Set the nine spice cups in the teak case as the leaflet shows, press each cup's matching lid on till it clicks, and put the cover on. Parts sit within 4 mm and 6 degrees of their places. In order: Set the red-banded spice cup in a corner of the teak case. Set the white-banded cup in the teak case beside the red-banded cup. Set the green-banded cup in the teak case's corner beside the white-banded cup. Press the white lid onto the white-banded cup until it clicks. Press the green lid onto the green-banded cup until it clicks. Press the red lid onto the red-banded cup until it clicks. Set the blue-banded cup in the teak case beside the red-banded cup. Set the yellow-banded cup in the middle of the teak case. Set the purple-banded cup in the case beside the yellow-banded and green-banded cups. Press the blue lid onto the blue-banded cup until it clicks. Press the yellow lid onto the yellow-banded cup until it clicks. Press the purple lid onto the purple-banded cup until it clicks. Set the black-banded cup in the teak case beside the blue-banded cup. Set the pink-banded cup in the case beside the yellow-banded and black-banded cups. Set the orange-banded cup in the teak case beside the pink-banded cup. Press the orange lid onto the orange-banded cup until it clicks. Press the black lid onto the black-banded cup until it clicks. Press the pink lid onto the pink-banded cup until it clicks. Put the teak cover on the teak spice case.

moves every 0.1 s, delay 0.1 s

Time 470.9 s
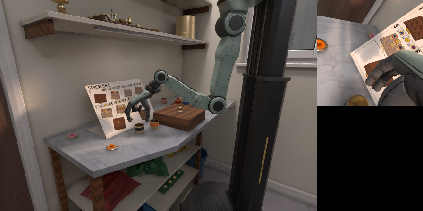C515 R470579470500600500400500503071t519511649i531601650m508601650r486548580e577561480

R500506500t500505500i500496500m500496500
R501515500t500508500i500493500m500493500
R501519500t500510500i500490500m500490500
R501519499t500511500i500489500m500489500
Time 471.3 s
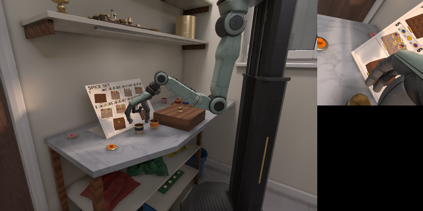C515 R470582470500600500400500503064t519515649i531597650m508597650r486548580e578561480

R500515500500500500500t500510500i500489500m500493500
R500511500t500503500i500494500m500495500
R500507500t500499500i499499500m500498500
Rt501504499i499498499m500497499r500500498
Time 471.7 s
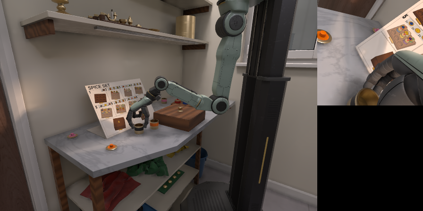C515 R470588470500600500400500503046t519523649i531587650m508588650r486548580e581561480

Rt501510498i499497499m500496498r500500496
Rt501512498i500496499m500495498
R500494500500501500500t501513498i500494499m500493498r500500496
R500483500500503500500t500512498r500500497
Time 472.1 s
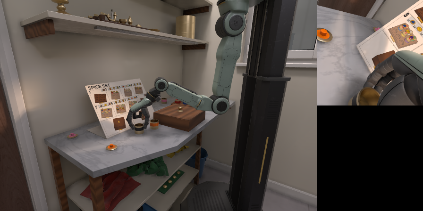C515 R471589470500600500400500503045t520523649i531587650m508588650r486548577e581561480

R502476505500507500500i499494499r500500497
R504476512500511500500r500501497
R508477524500515499500
R513476538500518499500r500501497
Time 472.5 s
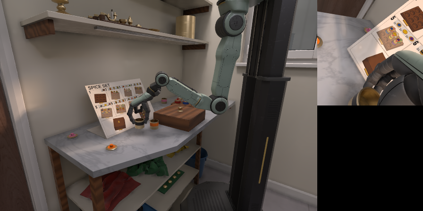C515 R472581473500600500401500513044t519523649i531586650m508587650r486548573e579561480

R516476547500520500500
R518477552501520500500r500501497
R520479553501520499500
R522481554501520499500
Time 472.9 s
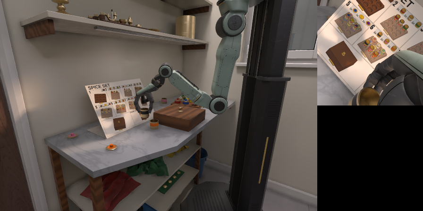C515 R478570492499600499409500541044t519523649i531586650m508587650r486550570e580561481

R524484554501519499500r500502499
R527487553501518499500
R530490552501517499500
R533492551501516499500
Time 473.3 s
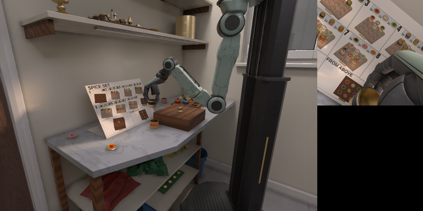C515 R489563515499600499424500565044t519523649i531586650m508587650r486552568e579561483

R535495550501515499500
R537498549501514499500
R539501547501513499500
R541502546502512499500
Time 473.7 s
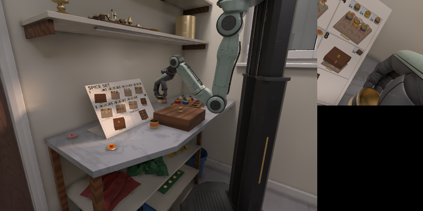C515 R505561537499600498441501581044t519523649i531586650m508587650r486552568e582561484

R542503545502512499500
R543503543501511499500
R544504541501510499500
R546504541501511499500
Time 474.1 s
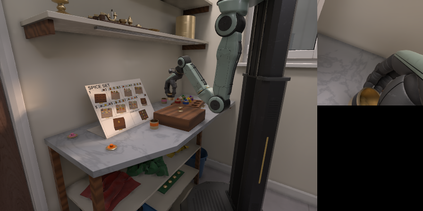C515 R523562556499600499456501590044t519523649i531586650m508587650r486552568e584561484

R548505539501510499500
R549505537501509499500
R550506535501509499500
R551506534501509499500
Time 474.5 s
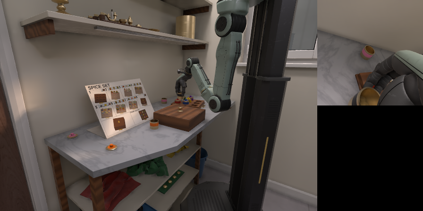C515 R544564572499600498469501595044t519523649i531586650m508587650r486552568e585561486

R550507532501509499500
R547508530501509499500
R538510524501508499500
R527511517501508499500
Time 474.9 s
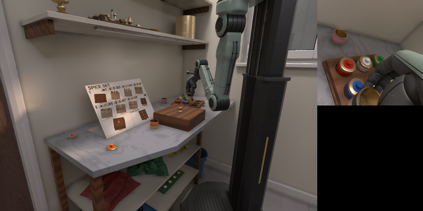C515 R565567586499600499482501598044t519523649i531586650m508587650r486552568e586561490

R515508509501506498500
R505503503
hold
hold
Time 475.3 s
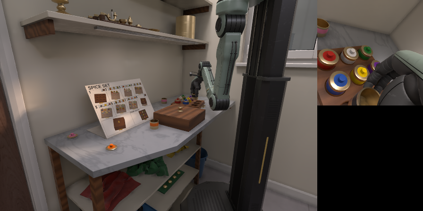C515 R573570591500600499490501600044t519523649i531586650m508587650r486552568e587561491

R500501500
R500509501
R500518501
R499522500
